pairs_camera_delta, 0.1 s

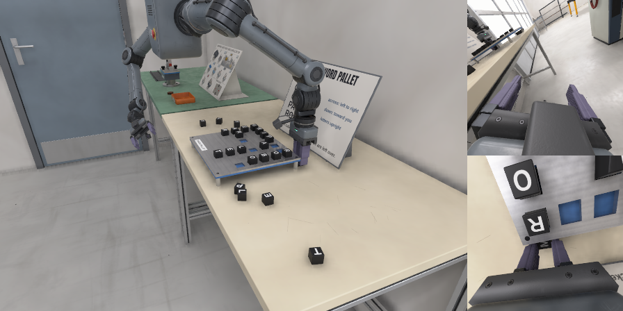R 225 12 1008, 1 89 45, -32 -42 85, 28. L -421 -79 1416, 43 56 -70, -75 66 6, 94. Base. Camera 1324, -2 -89 -45

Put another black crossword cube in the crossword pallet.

R: position x=+0 y=+0 z=+0 grip=-13 | base forward=+0 left=+0 turn_left=+0.0
